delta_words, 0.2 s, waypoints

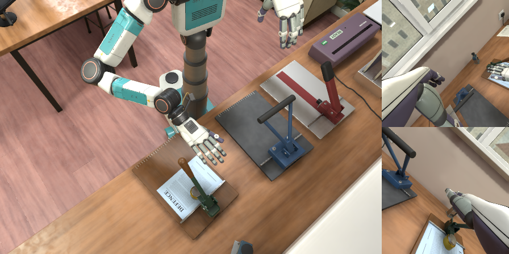R 48 945 411, 26 93 -28, 64 -38 -67, 26, tips 55 104 74, 27 140 92, 4 149 97, -18 142 92, -40 120 81. L 222 571 597, 0 100 0, -46 0 89, 93, tips 15 10 122, 21 -103 119, 4 -105 123, -13 -106 119, -28 -102 98. Camera 1939, 0 88 47, 100 0 0

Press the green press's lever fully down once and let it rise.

R left 4 up 48 near 14 tipaway 0 open 1t501500500i500499500m500500500r500499500l500500500 L right 0
